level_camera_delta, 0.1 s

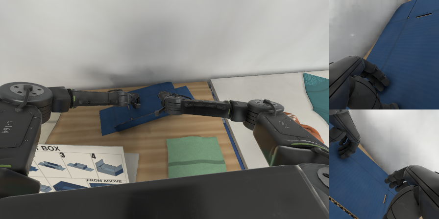R -13 568 402, -7 98 19, -35 -20 92, 81, tips 13 -13 102, 18 90 104, 3 90 105, -11 90 102, -23 86 87. L -172 634 443, 0 100 0, -20 0 -98, 30, tips 12 -18 104, 18 -60 105, 3 -60 105, -10 -61 102, -23 -63 92. Base. Head -6 57. Camera 649, 0 84 54, 100 0 0

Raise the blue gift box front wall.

R491503524501501500495t500504501i500500500m500500500r500500500l500502498 L500504499500500500501t500499500i500500500m500500500r500500500l500500500 B500500500
